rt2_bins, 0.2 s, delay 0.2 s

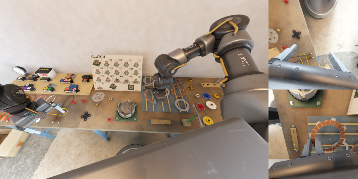R 396 -241 113, 1 0 -100, 100 -7 1, 13. L 386 343 193, 0 0 -100, -68 74 0, 110. Base. Head -15 51. Camera 122 -21 641, 60 -16 -78, -26 -96 0

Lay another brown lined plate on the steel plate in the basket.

0 124 167 136 127 128 136 239 128 128 128 128 128 128 0 128 128 128 128 128
